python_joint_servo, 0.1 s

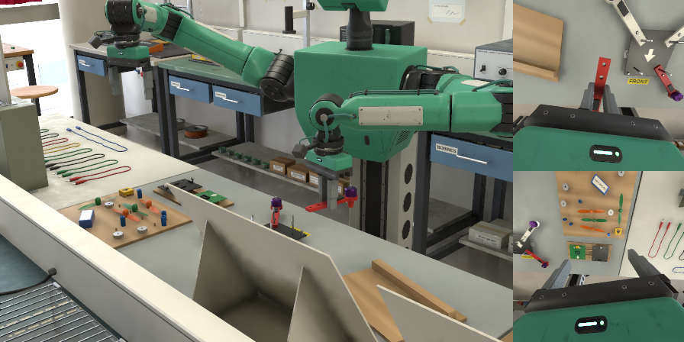R joints 144 59 -126 96 -64 100 -149, 536 -414 326, 0 0 -100, 0 -100 0, 110. L joints 101 43 -96 114 97 -88 -131, 517 162 128, 0 0 -100, -38 -93 0, 17. Torso joints 594. Base. Camera 1688 824 680, -76 -56 -33, -58 81 -4
right.servo_j([2.508, 1.025, -2.197, 1.671, -1.112, 1.739, -2.605])
right.gripper.move(0.110)
left.servo_j([1.757, 0.742, -1.677, 1.990, 1.700, -1.532, -2.290])
left.gripper.move(0.017)
torso.move(0.594)
base.move(0.000, 0.000, 0.000)

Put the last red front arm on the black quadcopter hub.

right.servo_j([2.508, 1.025, -2.196, 1.670, -1.111, 1.740, -2.605])
left.servo_j([1.749, 0.684, -1.663, 2.020, 1.702, -1.528, -2.519])
left.gripper.move(0.000)
